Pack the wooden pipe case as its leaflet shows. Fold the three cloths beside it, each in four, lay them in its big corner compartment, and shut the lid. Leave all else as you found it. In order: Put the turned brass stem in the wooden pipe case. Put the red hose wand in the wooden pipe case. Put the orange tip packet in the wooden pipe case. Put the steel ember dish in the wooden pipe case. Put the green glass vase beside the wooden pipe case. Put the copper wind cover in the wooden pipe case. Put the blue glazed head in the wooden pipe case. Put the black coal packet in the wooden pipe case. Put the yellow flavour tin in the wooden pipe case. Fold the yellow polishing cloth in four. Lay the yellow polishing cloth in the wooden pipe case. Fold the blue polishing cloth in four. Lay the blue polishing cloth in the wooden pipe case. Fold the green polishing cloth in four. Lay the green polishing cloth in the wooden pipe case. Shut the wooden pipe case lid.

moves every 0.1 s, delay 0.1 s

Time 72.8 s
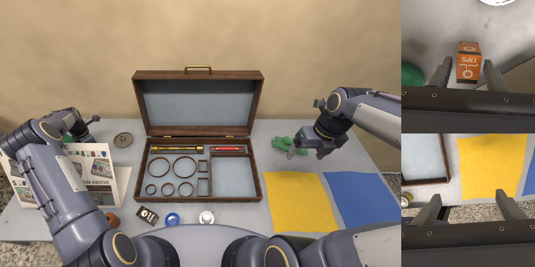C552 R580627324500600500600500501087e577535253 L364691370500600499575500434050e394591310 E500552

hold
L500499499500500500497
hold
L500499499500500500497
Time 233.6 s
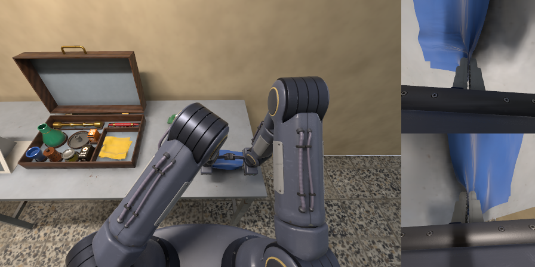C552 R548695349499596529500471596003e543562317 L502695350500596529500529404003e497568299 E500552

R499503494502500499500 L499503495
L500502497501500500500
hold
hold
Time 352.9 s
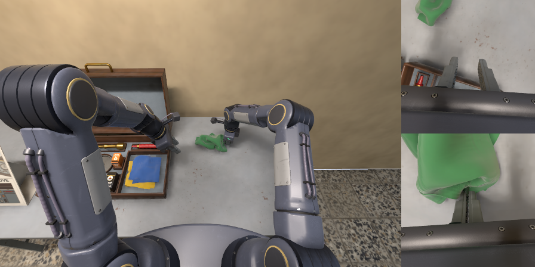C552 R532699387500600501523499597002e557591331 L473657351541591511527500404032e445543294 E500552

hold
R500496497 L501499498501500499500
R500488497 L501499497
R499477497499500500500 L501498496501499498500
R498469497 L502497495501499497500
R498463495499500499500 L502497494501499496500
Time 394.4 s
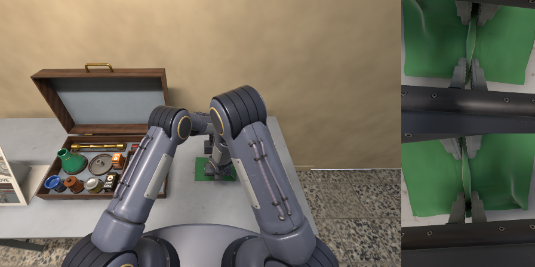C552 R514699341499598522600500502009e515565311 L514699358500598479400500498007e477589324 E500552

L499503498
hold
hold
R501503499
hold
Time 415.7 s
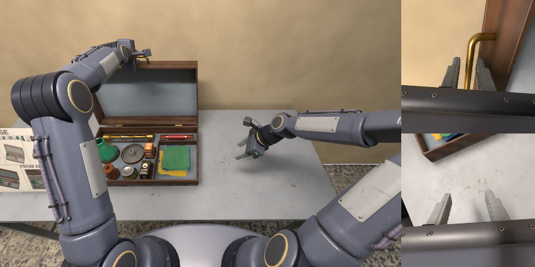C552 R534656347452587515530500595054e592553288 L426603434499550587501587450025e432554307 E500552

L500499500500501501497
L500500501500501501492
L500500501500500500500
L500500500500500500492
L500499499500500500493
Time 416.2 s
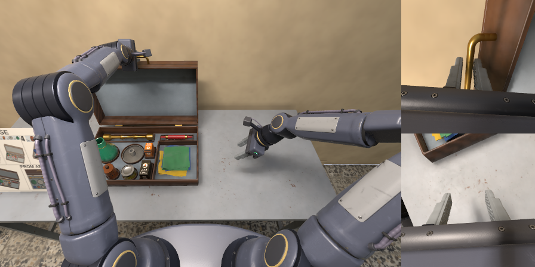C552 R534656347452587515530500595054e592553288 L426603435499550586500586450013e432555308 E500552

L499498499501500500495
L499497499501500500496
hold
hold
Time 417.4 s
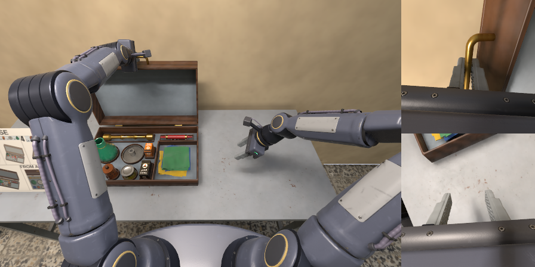C552 R534656347452587515530500595054e592552288 L426603431499552586500586448010e432553305 E500552

L500492475496499499500e504485484
L500493473496500499500e503485483
L500493472496500499500
L500492471495500499500
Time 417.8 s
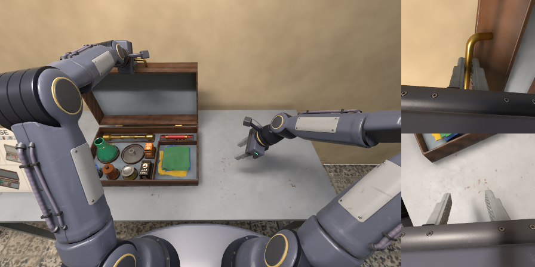C552 R534656347452587515530500595054e592552288 L427601421498557582500582443010e434546297 E500552

L500493471495500499500
L499494471496500499500
L499494471496499499500
L499495471495499499500
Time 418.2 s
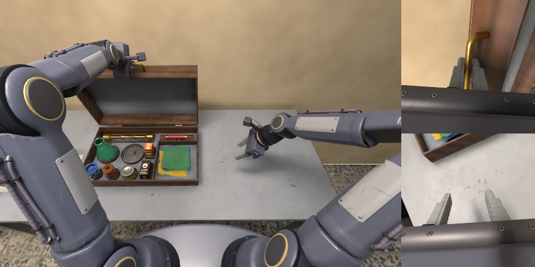C552 R534656347452587515530500595054e592552288 L427601412499562579500579438010e433542291 E500552

L499496471495499499500
L500497471496500499500
L500498470496500499500
L499499470496500499500
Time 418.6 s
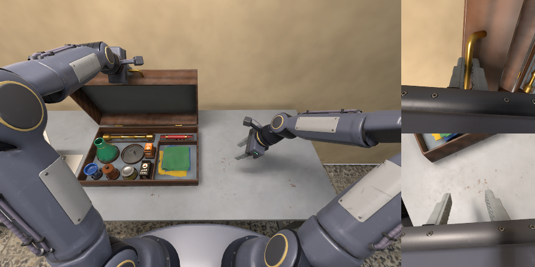C552 R534656347452587515530500595054e592552288 L427601400499567574501574433010e433538283 E500552

L499500470495500499500
L499501471495499499500
L499501474496499500500
L499501475496500500500
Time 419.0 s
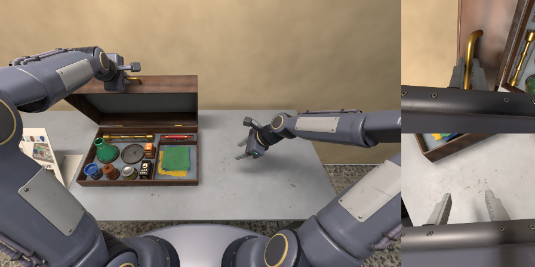C552 R534656347452587515530500595054e592552288 L427603390499572569501570428010e431535275 E500552

L499501479497500500500
L499500483498500499500
L499500487498500500500
L499499490
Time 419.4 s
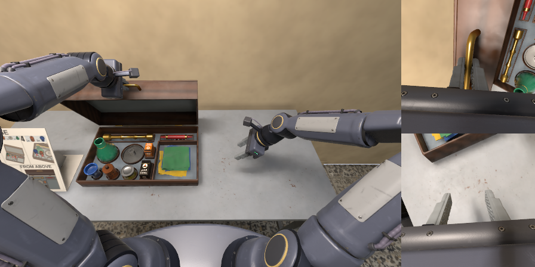C552 R534656347452587515530500595054e592553288 L427604383499575567501567425010e430534270 E500552

L499498493
hold
hold
hold
L499499493499500500500
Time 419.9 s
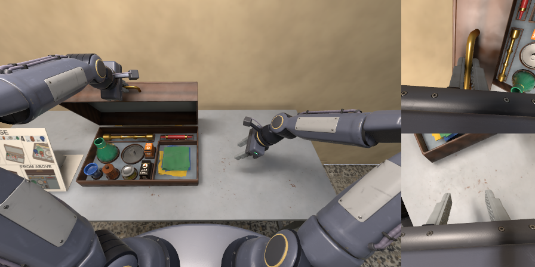C552 R534656347452587515530500595054e592553288 L428605381499575566501566425010e429534268 E500552

L499501489498500500500
L499504484497500500500
L499507480496500500500
L499509477495500500500
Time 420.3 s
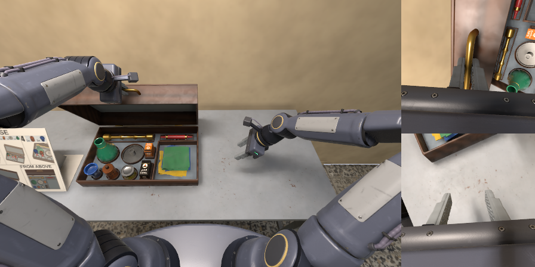C552 R534656347452587515530500595054e592553288 L428607376499577563501563423010e428533265 E500552

L499511475495500500500
L499512474494500500500
L499513473494500501500
L499514474494500501500
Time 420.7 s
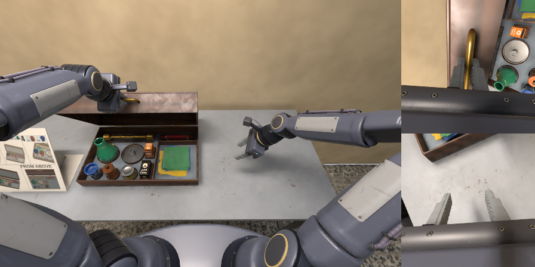C552 R534656347452587515530500595054e592553288 L428610368500581559502559419010e426533262 E500552

L499515475494500501500
L499516476494500500500
L499517475494500500500
L499517476494500501500
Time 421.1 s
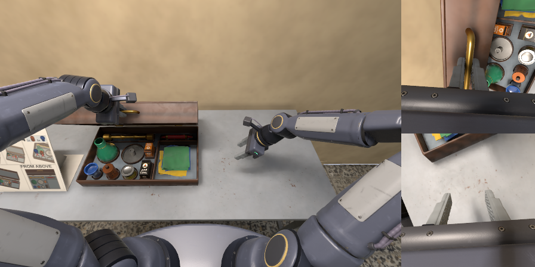C552 R534656347452587515530500595054e592553289 L428616359500584554502554416010e423533257 E500552

L499518476494500501500
L499518477494500501500
L499519478494500500500
L499519478494501500500
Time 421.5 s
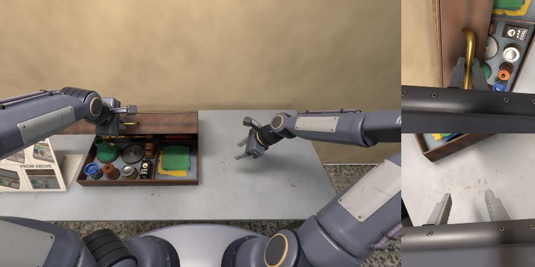C552 R534656347452587515530500595054e592553289 L428622350499588548502548412010e421534254 E500552

L499520479494501501500
L499518481495500501500
L499517483495500501500
L499515486
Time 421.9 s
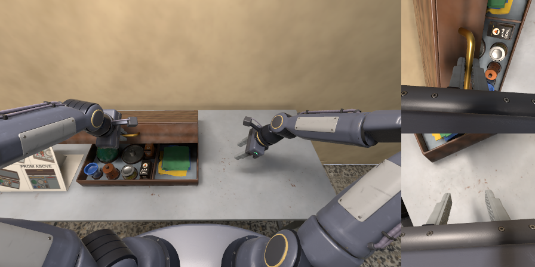C552 R534656347452587515530500595054e592553289 L428629343500591542503542409010e421534253 E500552

L499512489497501501500
L499509492497501501500
L499507493
hold
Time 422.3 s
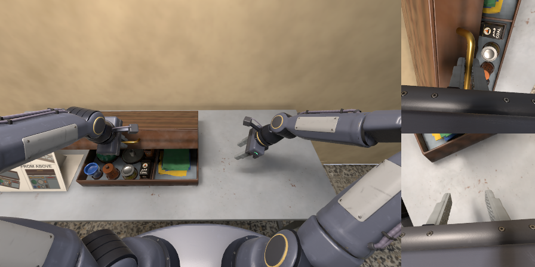C552 R534656347452587515530500595054e592553289 L428634339500592539502539408010e421534253 E500552

hold
hold
L499503496498501501500
L499507493
L499512490497501501500e509499509
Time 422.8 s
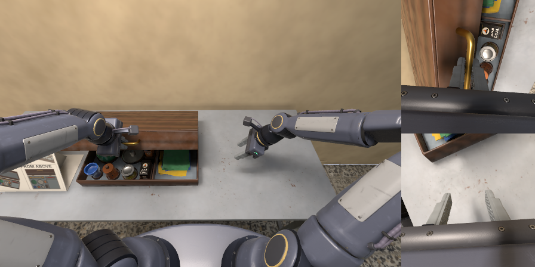C552 R534656347452587515530500595054e592553289 L428635339500592538502538408010e421534254 E500552

L499515488496501501500e511498512
L499517486495501502500e510499513
L499519485495501501500e507501513
L499521485495502501500e508502515
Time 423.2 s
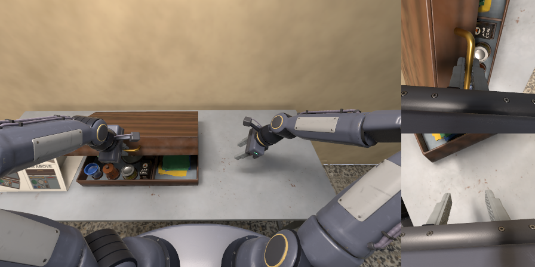C552 R534657347452587515530500595054e592553289 L428642334499594533502533406010e424533258 E500552

L499521485496502501500e508502518
L499521486496501501500e509502520
L499521487495501501500e509504522
R499500499 L499521488495502501500e508506523
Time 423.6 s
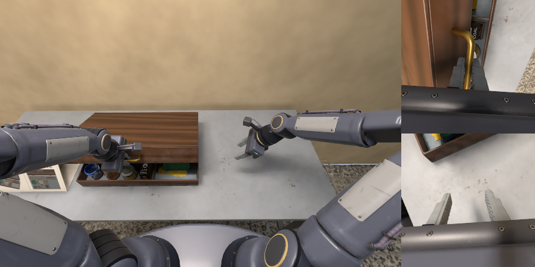C552 R534657347452587515530500595054e592553289 L429649329500596528502528404010e427533262 E500552

L498521488495502501500e507506525
L498522489495501501500e506507527
L498523489495501501500e506509528
L498523490496502501500e505511528
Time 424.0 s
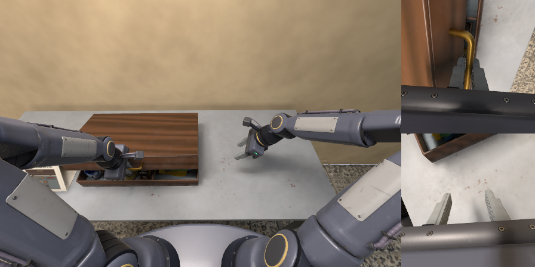C552 R534657347452587515530500595054e592553289 L428659325500598522502522402010e429534271 E500552

L498522491496502501500e503512528
L498520492496501501500e502513527
L498518493496501501500e502513524
L498515494496502501500e502512521
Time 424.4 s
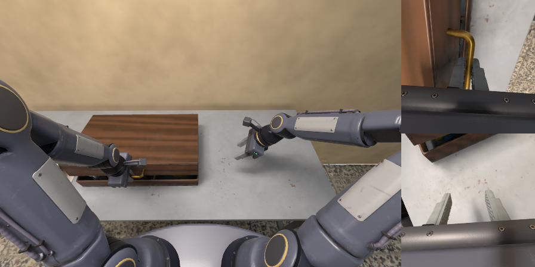C552 R534657347452587515530500595054e592553289 L428668321500599516502516401010e430538281 E500552

L498512495497502501500e502511517
L498508496e502509513
L498506497499501501500e501508510
Le501505508
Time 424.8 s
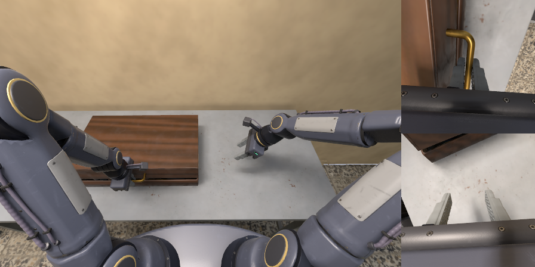C552 R534657347452587515530500595054e592553289 L428673320500599513502513401010e430541288 E500552

hold
hold
hold
L498500498499502501500
L498501498
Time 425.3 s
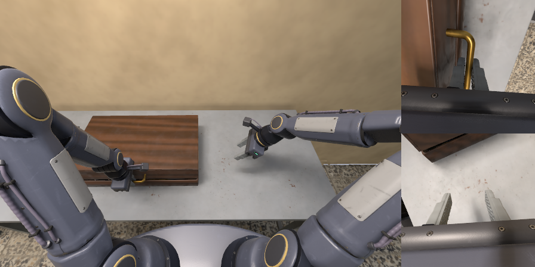C552 R534657347452587515530500595054e592553289 L428674320500599512502512401010e430541289 E500552

L498502498
L498502498
L499503498499502501500
L499503498
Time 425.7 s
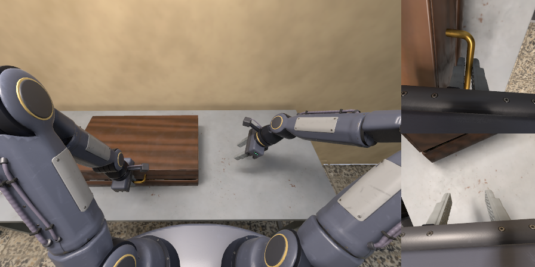C552 R534657347452587515530500595054e592553289 L428675320500599512502512401010e430542290 E500552

L499503498499502501500
L499503498
L499504498499502501500
L499504498
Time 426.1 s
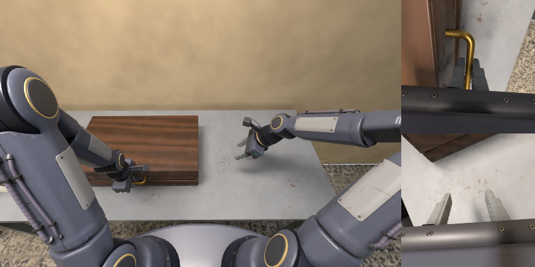C552 R534657347452587515530500595054e592553289 L429677319499599511502511401010e430543292 E500552

L499503498498502500500
L499503498
L499503498
L499503498
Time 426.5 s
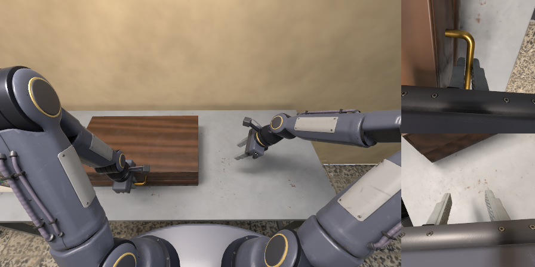C552 R534657347452587515530500595054e592553289 L429679319500600509501509400010e430544293 E500552

L499503498499502501500
L499504498
L499496499499501500500
hold
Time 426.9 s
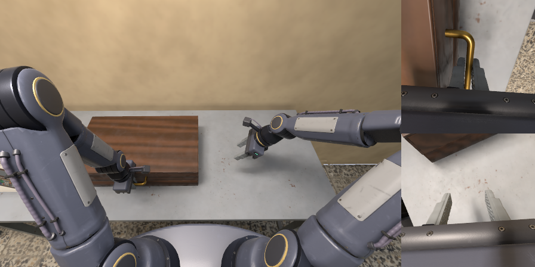C552 R534657347452587515530500595054e592553289 L428679319500600509501509400010e430545295 E500552

L499497499500501500500
hold
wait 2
L499499498500502501500
L499500498
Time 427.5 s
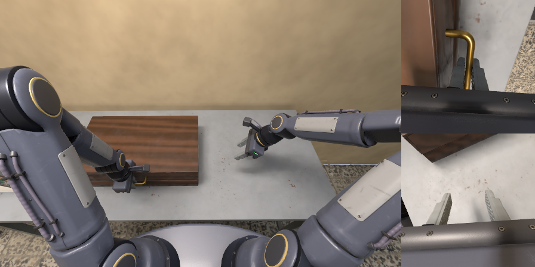C552 R534657347452587515530500595054e592553289 L429678319500600509502509400010e430544293 E500552

L499501499
L499501499
L499501499
L499501499
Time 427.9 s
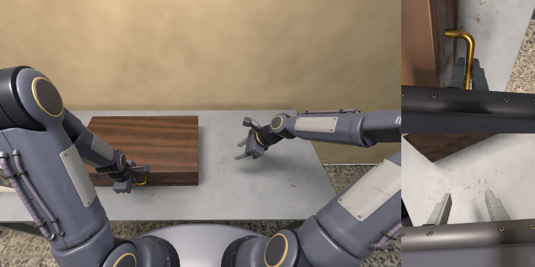C552 R534657347452587515530500595054e592553289 L429679319500600509502509400010e430544294 E500552

hold
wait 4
L500496499500500500500
hold
hold
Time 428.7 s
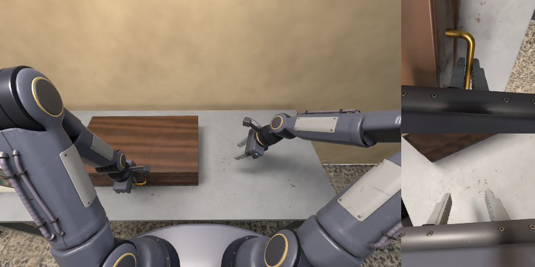C552 R534657347452587515530500595054e592553289 L429678319499600509503509400010e430544294 E500552

hold
L500502499500501500510
L500502499500501500509
hold
hold
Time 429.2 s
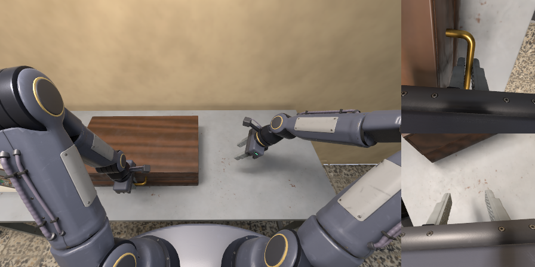C552 R534657347452587515530500595054e592553289 L429679319500600509503509400010e430545294 E500552

hold
hold
L499497498500501500500
L499492497499502501500
